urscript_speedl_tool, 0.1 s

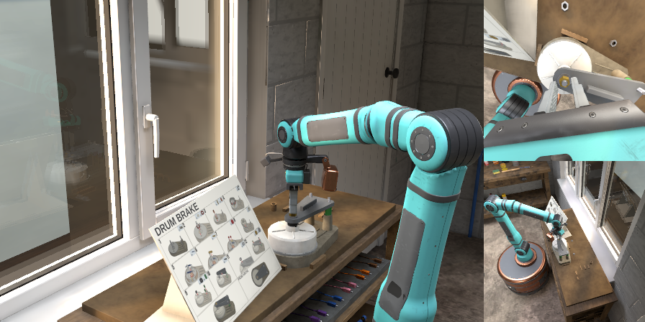R 154 678 1662, 0 100 0, 5 0 100, 27. Base. Camera 1564, 0 31 95, 100 -1 0

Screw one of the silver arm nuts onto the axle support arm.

speedl(in_tool([0.028, 0.085, -0.022, 0.00, 0.00, -1.03]), a=5)
rq_move(192)
set_base([0.000, 0.000, 0.00])
